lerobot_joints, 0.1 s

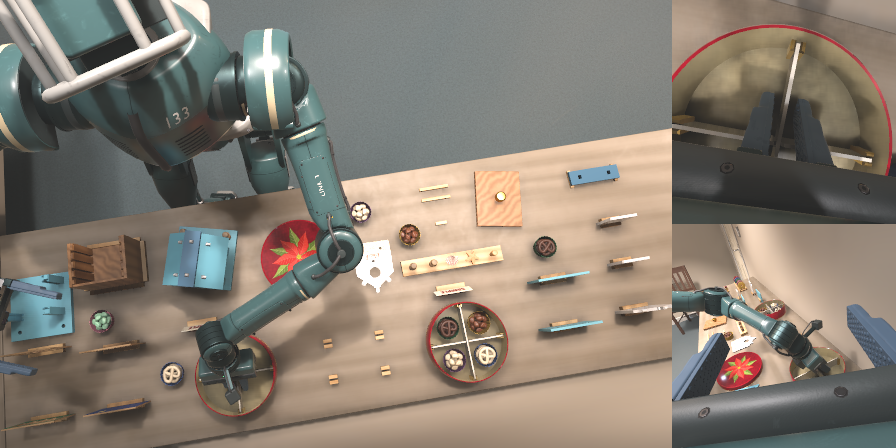R joints 29 54 -8 113 -55 58 -46, 448 -177 371, 27 96 -9, 96 -27 1, 110. L joints 64 19 -85 79 -142 71 73, 585 69 23, 50 4 -87, 9 -100 1, 20. Torso joints 408. Base. Camera 465 300 1182, -20 1 -98, 6 100 0
{"right_j1.pos": 28.7, "right_j2.pos": 54.1, "right_j3.pos": -8.0, "right_j4.pos": 112.8, "right_j5.pos": -55.0, "right_j6.pos": 58.1, "right_j7.pos": -46.2, "right_grip.pos": 100, "left_j1.pos": 64.3, "left_j2.pos": 18.7, "left_j3.pos": -85.5, "left_j4.pos": 78.8, "left_j5.pos": -141.8, "left_j6.pos": 70.6, "left_j7.pos": 73.5, "left_grip.pos": 18, "t1.pos": 408.2, "forward.pos": 0.0, "left.pos": 0.0, "turn_left.pos": 0.0}

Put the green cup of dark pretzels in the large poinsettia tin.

{"right_j1.pos": 28.7, "right_j2.pos": 54.1, "right_j3.pos": -8.0, "right_j4.pos": 112.8, "right_j5.pos": -55.0, "right_j6.pos": 58.1, "right_j7.pos": -46.2, "right_grip.pos": 100, "left_j1.pos": 64.6, "left_j2.pos": 18.9, "left_j3.pos": -85.3, "left_j4.pos": 79.3, "left_j5.pos": -141.7, "left_j6.pos": 71.0, "left_j7.pos": 73.5, "left_grip.pos": 18, "t1.pos": 408.4, "forward.pos": -0.2, "left.pos": 0.1, "turn_left.pos": 0.0}
